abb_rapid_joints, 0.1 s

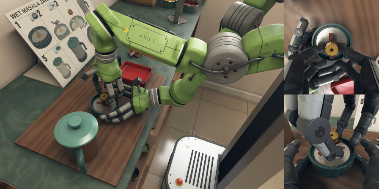R joints -61 10 35 13 62 46 20, 506 256 41, 90 35 -25, 37 -93 0, 126, tips 19 -73 146, 18 69 147, -18 54 146, -18 -53 146. L joints 6 -9 56 55 45 -127 -169, 506 243 76, 0 0 -100, 88 -47 0, 24, tips 19 20 147, 18 -21 147, -18 -18 146, -18 19 146. Torso joints 827. Base. Camera 262 664 568, 20 -67 -71, -93 -35 7
T_ROB_R: MoveAbsJ [-61.3,10.2,34.9,13.5,62.4,46.5,19.7], vmax, fine, tool0;
T_ROB_R: g_MoveTo 126.1;
T_ROB_R: Set_thumb [18.5,-73.3,146.5];
T_ROB_R: Set_index [18.4,68.9,147.0];
T_ROB_R: Set_middle [-18.4,54.3,145.9];
T_ROB_R: Set_ring [-18.4,-53.1,146.0];
T_ROB_L: MoveAbsJ [6.1,-9.0,56.2,54.7,45.3,-127.3,-168.9], vmax, fine, tool0;
T_ROB_L: g_MoveTo 24.5;
T_ROB_L: Set_thumb [18.6,19.8,146.6];
T_ROB_L: Set_index [18.4,-20.6,146.7];
T_ROB_L: Set_middle [-18.4,-18.5,146.2];
T_ROB_L: Set_ring [-18.4,18.9,146.1];
Set_torso [827.0];
Set_base [0.0,0.0,0.0];

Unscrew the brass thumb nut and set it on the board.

T_ROB_R: MoveAbsJ [-61.2,10.7,33.8,13.3,62.2,46.3,20.2], vmax, fine, tool0;
T_ROB_R: Set_thumb [18.5,-73.4,146.4];
T_ROB_R: Set_index [18.4,69.3,146.9];
T_ROB_R: Set_middle [-18.4,6.9,137.9];
T_ROB_R: Set_ring [-18.4,-6.8,138.0];
T_ROB_L: MoveAbsJ [5.8,-8.3,58.3,50.5,44.0,-125.1,-148.2], vmax, fine, tool0;
T_ROB_L: g_MoveTo 22.0;
T_ROB_L: Set_thumb [18.7,16.0,145.1];
T_ROB_L: Set_index [18.4,-13.4,144.1];
T_ROB_L: Set_middle [-18.4,-11.3,144.2];
T_ROB_L: Set_ring [-18.4,11.7,144.1];
Set_base [0.1,0.1,0.0];
